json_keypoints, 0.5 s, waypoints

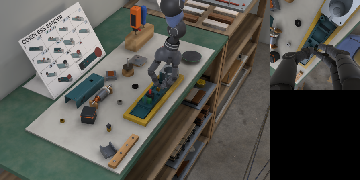R 595 -173 104, 20 9 -97, -96 -19 -22, 9, tips 0 -14 177, 15 21 178, -15 13 178. Base. Camera 439 1167 1158, 15 -76 -63, -98 -19 0
{"arm": {"points": [570.1, -183.2, 220.6, 608.4, -170.2, 106.8, 580.8, -175.5, 100.5], "thumb": [0.0, -14.3, 176.7], "index": [15.2, 20.6, 178.1], "middle": [-15.2, 13.4, 178.4]}, "base": [0.0, 0.0, 0.000]}

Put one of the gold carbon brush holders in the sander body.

{"arm": {"points": [569.3, -184.2, 205.3, 603.4, -172.2, 90.5, 584.2, -175.9, 86.1], "thumb": [0.0, -7.8, 174.9], "index": [15.2, 19.8, 178.2], "middle": [-15.2, 2.6, 174.7]}, "base": [0.0, -0.1, -0.001]}
